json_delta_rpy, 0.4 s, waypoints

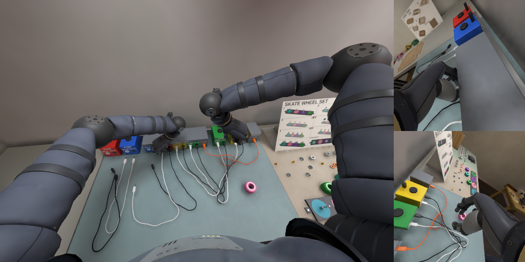R 439 -200 232, 5 -2 -100, -23 -97 0, 25, tips 15 27 125, 24 67 125, 6 67 125, -10 41 66, -22 40 59. L 539 134 47, 2 1 -100, 23 -97 -1, 11, tips 14 -35 124, 24 -61 125, 6 -62 125, -10 -41 61, -21 -39 55. Base. Head -7 50. Camera 126 -10 680, 64 -8 -77, -12 -99 0

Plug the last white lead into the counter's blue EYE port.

{"right": {"position": {"x": 0.6, "y": 0.2, "z": -0.3}, "thumb": {"thumb_x": -0.1, "thumb_y": 0.1, "thumb_z": 0.0}, "index": {"index_x": -0.1, "index_y": 0.8, "index_z": -0.1}, "ring": {"ring_x": 0.0, "ring_y": 0.0, "ring_z": -0.4}, "little": {"little_x": 0.2, "little_y": 0.0, "little_z": 0.0}}, "left": {"position": {"x": -66.7, "y": 0.6, "z": 57.3}, "rotation": {"roll": 0.0, "pitch": -0.1, "yaw": 0.0}, "grip": 0.27, "thumb": {"thumb_x": 0.7, "thumb_y": 8.8, "thumb_z": 0.5}, "index": {"index_x": -0.1, "index_y": -5.7, "index_z": 0.0}, "middle": {"middle_x": -0.6, "middle_y": -5.0, "middle_z": 0.2}, "ring": {"ring_x": 0.0, "ring_y": 1.2, "ring_z": 4.9}, "little": {"little_x": 0.0, "little_y": -0.2, "little_z": 5.5}}, "base": {"forward": 0.2, "left": 0.0, "turn_left": 0.0}}
